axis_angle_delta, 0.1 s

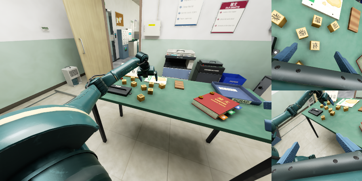R 399 -82 292, 14 87 -46, 97 -21 -11, 110. L 649 393 139, 50 2 -86, 36 -92 18, 110. Base. Camera 98 58 442, 65 55 -53, 65 -76 0

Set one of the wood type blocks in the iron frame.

right position: 0.0 0.0 0.0
left position: 1.4 -0.8 0.0; rotation: 0.80 -0.01 0.60 5.8
